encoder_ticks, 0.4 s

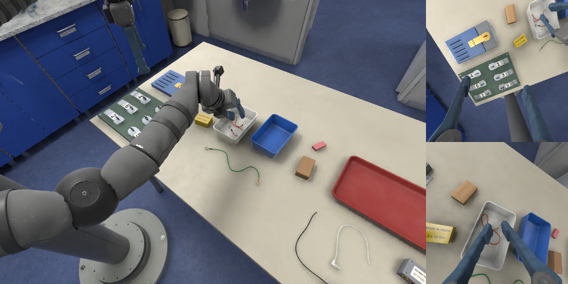R joints 69 -5 -69 45 64 -68 -1, 760 101 75, 51 25 -82, 83 -40 40, 22. L joints 100 53 -86 105 142 -123 97, 502 267 268, 0 0 -100, 0 -100 0, 124. Camera 572 -375 617, 11 58 -81, 95 -29 -8
2830,1991,1267,2560,2778,1272,2033,22,3180,2646,1067,3247,3658,646,3147,124

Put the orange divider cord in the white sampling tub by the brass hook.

2861,2102,1276,2829,2860,1072,2208,60,3180,2646,1067,3247,3658,645,3148,124
